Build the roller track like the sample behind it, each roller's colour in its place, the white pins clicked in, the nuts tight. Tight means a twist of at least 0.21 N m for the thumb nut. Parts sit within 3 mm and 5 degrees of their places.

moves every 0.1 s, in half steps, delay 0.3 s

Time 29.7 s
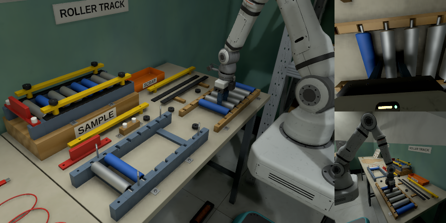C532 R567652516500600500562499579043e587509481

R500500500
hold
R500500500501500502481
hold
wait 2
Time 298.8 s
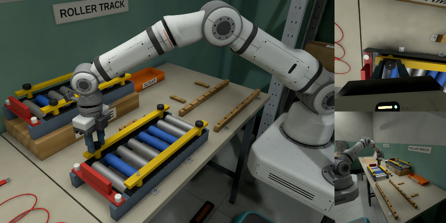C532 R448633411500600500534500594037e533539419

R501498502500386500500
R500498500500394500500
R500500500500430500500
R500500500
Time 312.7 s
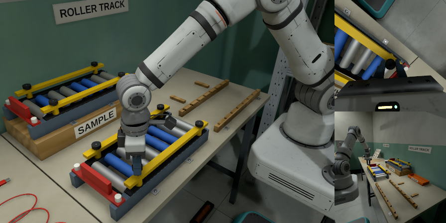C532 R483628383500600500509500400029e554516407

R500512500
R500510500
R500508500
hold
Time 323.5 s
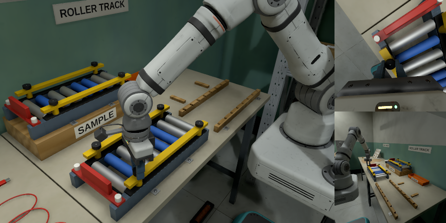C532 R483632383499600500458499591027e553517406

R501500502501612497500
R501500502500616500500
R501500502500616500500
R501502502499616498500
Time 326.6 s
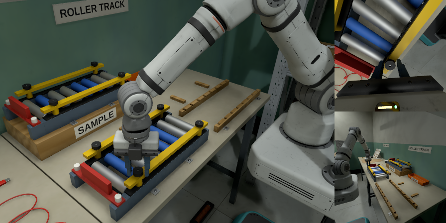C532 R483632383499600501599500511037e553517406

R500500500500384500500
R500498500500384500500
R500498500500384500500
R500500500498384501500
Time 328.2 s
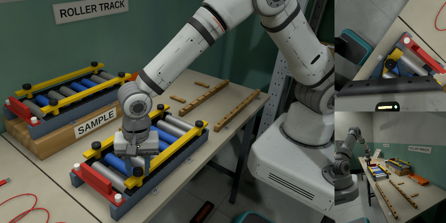C532 R483632383500600500402500480037e553517406

R500498500500384500500
R500500500500384500500
R500500500500390500500
R500500500499428498500
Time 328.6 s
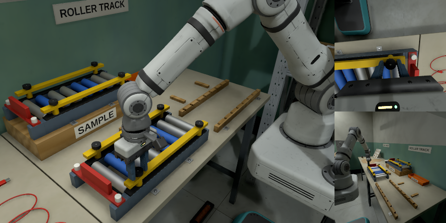C532 R483632383500600501446500416037e553517406

hold
R500500500500496500500
hold
hold
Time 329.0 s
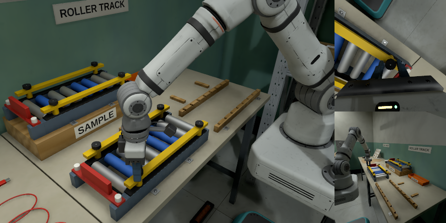C532 R483632383500600501505501400037e553518406

R500498500500514500482
R500500500500534500500
R500500500500568500500
R501500502500596500500
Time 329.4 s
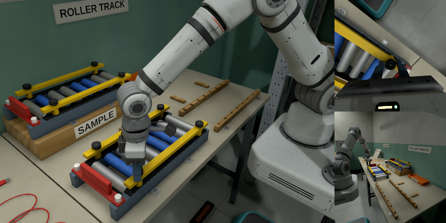C532 R483632383500600501505501400037e553518406

R501500502500612500500
R501500502500616500500
R501500502500616500500
R501500502500616500500
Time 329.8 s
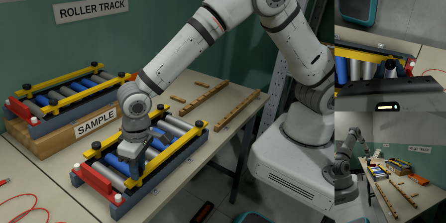C532 R483632383500600500456500410028e553518406

R501500502502616499500
R501500502502616499500
R501500502502616499500
R501500502502616499500
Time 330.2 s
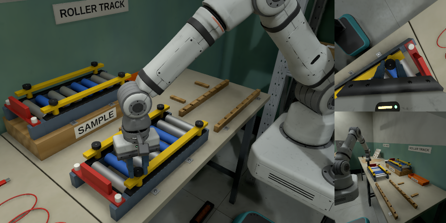C532 R483632383500600500405500470028e553517406

R501500502502616499500
R501500502502616499500
R501500502502616499500
R501500502500616500500
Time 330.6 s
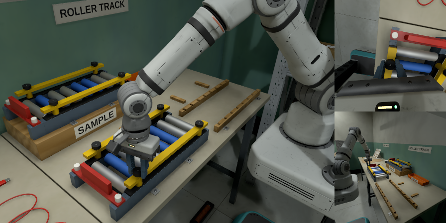C532 R483632383500600500412500548028e553517406

R501500502500616500500
R501500502500616500500
R501500502502616499500
R501500502502616499500
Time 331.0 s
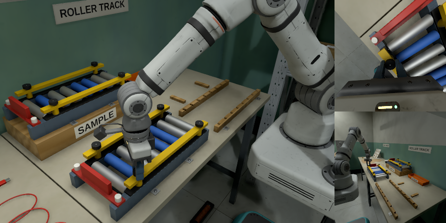C532 R483632383499600500474500597028e553517406

R501500502500616500500
R501500502500616500500
R501500502502616499500
R501500502502616499500
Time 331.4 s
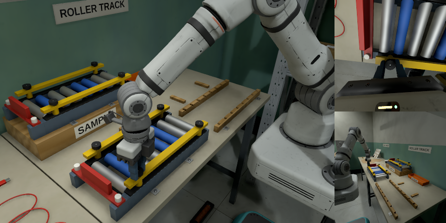C532 R483632383500600500552500586028e553518406

R501500502502616499500
R501500502502616499500
R501500502502616499500
R501500502500616500500
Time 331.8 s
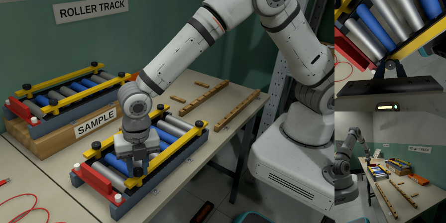C532 R483632383499600500598500522028e553517406

R501500502500616500500
R501502502499608498500
R501500502501572497500
hold
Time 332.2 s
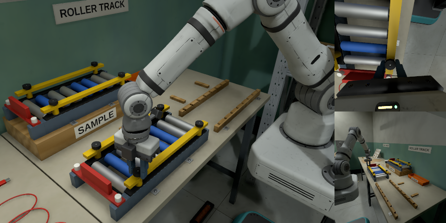C532 R483632383499600500583501445028e553517406

R501500502500506500500
R501500502500500500500
hold
R501500502500492500510
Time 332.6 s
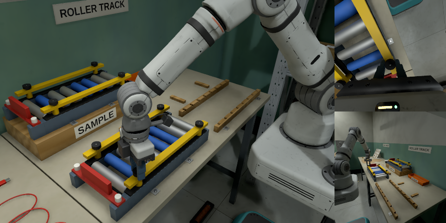C532 R483633383500600500553500415028e553518406

R501500502500482500509
R501500502500456500500
R500500500500420500500
R499500498500394500500
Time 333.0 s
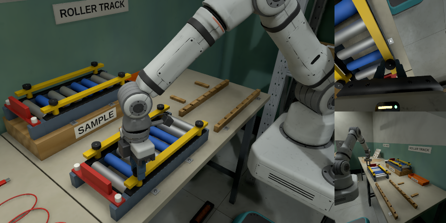C532 R483633383499600500555500417029e553517406

R500500500500384500500
R500500500500384500500
R500500500500384500500
R500500500500384500500
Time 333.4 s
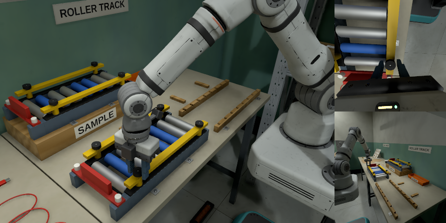C532 R483633383500600500591500459037e553518406

R500500500500384500500
R500498500500384500500
R500498500500384500500
R500500500500384500500
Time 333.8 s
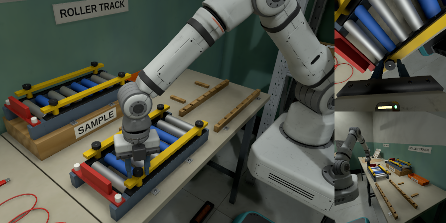C532 R483633383500600500592500538037e553518406

R500500500499384498500
R500500500499384498500
R500500500500384500500
R500500500500384500500
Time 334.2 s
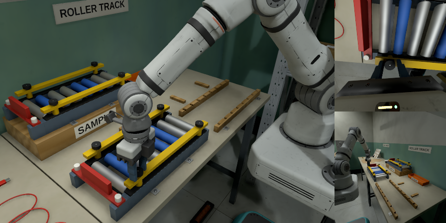C532 R483633383500600500536500593037e553518406

R500498500500382500500
R500500500500384500500
R500500500498384501500
R500500500500384500500
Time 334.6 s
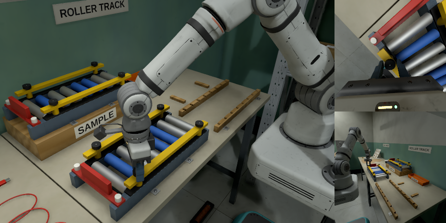C532 R483633383500600500458500591037e552518406

R500498500500384500500
R500500500500384500500
R500500500500384500500
R501500502500384500500
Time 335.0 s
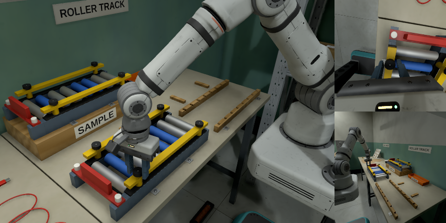C532 R483633383500600501405500532037e552518406

R500498500500384500500
R502498499500384500500
R500500500500384500500
R500500500499384498500
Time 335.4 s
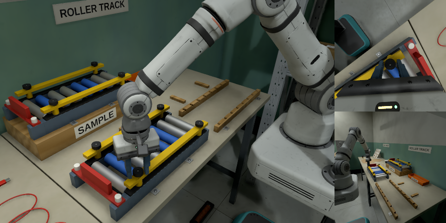C532 R483633383500600501411500454037e552518406

R500500500497384499500
R500500500498408501500
R500500500500450500500
hold
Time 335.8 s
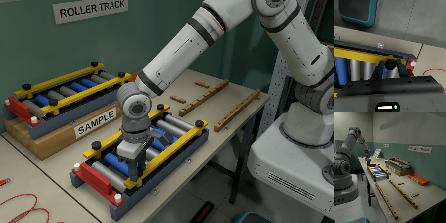C532 R483633383500600501472501404037e552518406

R500500500500498500500
hold
hold
R500500500500516500482
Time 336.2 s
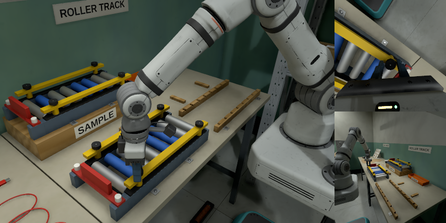C532 R483633383500600501504501400037e552518406

R500500500500536500500
R500500500500568500500
R500500500500596500500
R499500503500612500500
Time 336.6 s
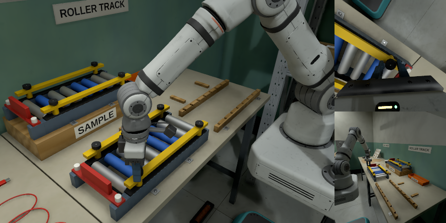C532 R483633383500600500498500400037e552518406

R499500503502616499500
R499500503502616499500
R499500503500616500500
R501500502502616499500
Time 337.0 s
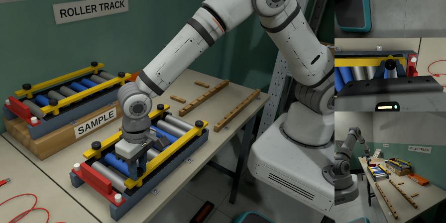C532 R483633383500600500437500422028e552518406

R501500502502612499500
R501500502502586499500
R501500502502558499500
R501500502502542499500
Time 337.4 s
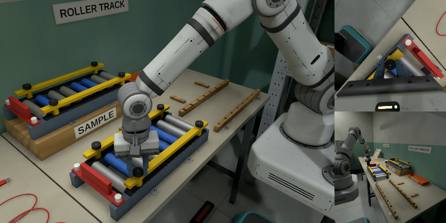C532 R483633383500600500400500492028e553518406

R501500502502538499500
R501500502500538500500
R501500502500542500500
R501500502500568500500
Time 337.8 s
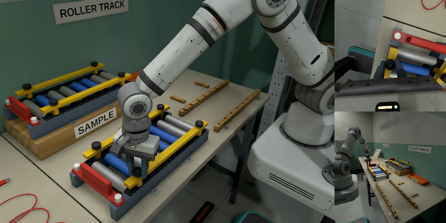C532 R483633383500600500406499533028e553518406

R501500502500596500500
R501500502500612500500
R501500502500616500500
R501500502500616500500
